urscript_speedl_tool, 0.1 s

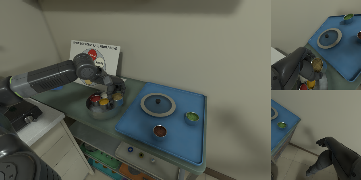R 393 264 120, 0 100 0, 56 0 83, 96, tips 15 -12 123, 21 106 124, 4 106 125, -13 107 122, -28 104 102. L -95 379 453, 0 100 0, -69 1 -72, 35, tips 15 -11 124, 15 -77 125, 6 -45 62, -10 -43 56, -22 -42 51. Base. Camera 498, -1 60 80, 100 2 0

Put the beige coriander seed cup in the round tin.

speedl(in_tool([0.000, 0.000, 0.000, 0.00, 0.00, 0.00]), a=5) # right
rq_move(0) # right
set_thumb([0.000, 0.000, 0.000]) # right
set_index([0.000, 0.000, 0.000]) # right
set_middle([0.000, 0.000, 0.000]) # right
set_ring([0.000, 0.000, 0.000]) # right
set_little([0.000, 0.000, 0.000]) # right
speedl(in_tool([-0.100, 0.006, 0.019, -0.03, -0.02, -0.64]), a=5) # left
rq_move(204) # left
set_thumb([0.000, 0.000, 0.000]) # left
set_index([0.000, 0.000, 0.000]) # left
set_middle([0.000, 0.000, 0.000]) # left
set_ring([0.000, 0.000, 0.000]) # left
set_little([0.000, 0.000, 0.000]) # left
set_base([0.000, 0.000, 0.00])
